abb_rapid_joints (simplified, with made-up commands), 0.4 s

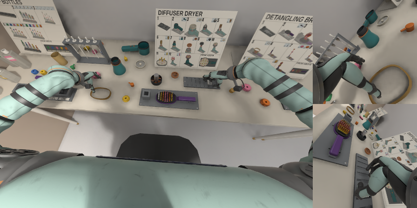R joints 35 66 -36 101 103 -62 -13, 487 -269 65, 0 -1 -100, 55 84 0, 26, tips 13 13 91, 13 66 92, 5 37 63. L joints 12 72 -19 114 63 -64 56, 454 380 56, -2 0 -100, -100 2 2, 81, tips 13 10 103, 18 -89 104, 3 -89 105. Torso joints 239. Base. Camera 125 5 561, 41 3 -91, 7 -100 -1
T_ROB_R: MoveAbsJ [35.3,65.9,-35.5,100.5,102.5,-62.0,-12.6], v10, fine, tool0;
T_ROB_R: g_MoveTo 25.7;
T_ROB_R: Set_thumb [13.1,13.0,90.9];
T_ROB_R: Set_index [13.1,66.1,91.6];
T_ROB_R: Set_middle [5.5,36.6,62.6];
T_ROB_L: MoveAbsJ [11.8,72.3,-18.8,113.8,63.1,-63.6,56.3], v10, fine, tool0;
T_ROB_L: g_MoveTo 80.6;
T_ROB_L: Set_thumb [12.7,10.3,103.3];
T_ROB_L: Set_index [17.8,-89.0,104.3];
T_ROB_L: Set_middle [3.4,-89.5,105.3];
Set_torso [239.5];
Set_base [0.0,0.0,0.0];

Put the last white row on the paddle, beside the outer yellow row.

T_ROB_R: MoveAbsJ [38.5,63.3,-34.6,88.7,120.4,-75.2,-36.4], v150, fine, tool0;
T_ROB_R: Set_thumb [13.1,13.4,90.4];
T_ROB_R: Set_index [13.0,66.2,91.6];
T_ROB_R: Set_middle [5.6,36.6,62.5];
T_ROB_L: MoveAbsJ [11.8,72.3,-18.9,113.7,63.1,-63.6,56.2], v10, fine, tool0;
Set_base [0.1,-0.1,0.0];
